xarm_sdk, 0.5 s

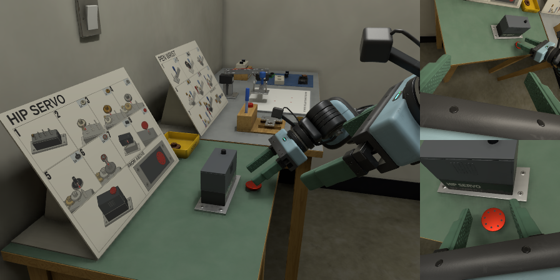R 538 -182 44, 75 19 -64, 25 -97 0, 56. L 432 164 266, 53 -54 -65, -50 -82 27, 110. Base. Camera 520 582 447, 15 -91 -38, -99 -17 0
right.set_servo_cartesian([538.0, -182.0, 43.7, -180.0, -50.5, 14.5])
right.set_gripper_position(436)
left.set_servo_cartesian([431.7, 163.7, 265.7, 157.6, -45.0, -15.1])
left.set_gripper_position(850)
base.move(0.0, 0.0, 0.0)

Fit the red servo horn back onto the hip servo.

right.set_servo_cartesian([537.9, -181.8, 16.8, -179.9, -50.4, 14.5])
